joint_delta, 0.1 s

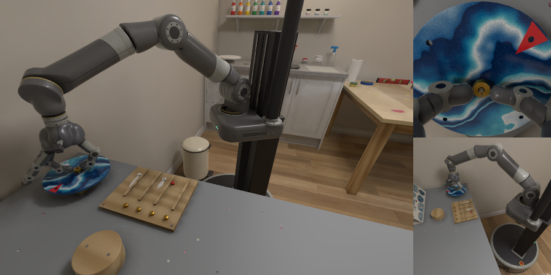R joints -19 48 3 67 -25 77 -11, 702 245 61, 0 0 -100, 98 20 0, 19, tips 0 -23 158, 30 125 157, 0 20 160, -30 125 157. Torso joints 650. Base. Camera 387 836 486, -20 -84 -50, -98 22 1

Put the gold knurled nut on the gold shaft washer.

R529501552502458500268499t500500500i500499500m500499500r500500500
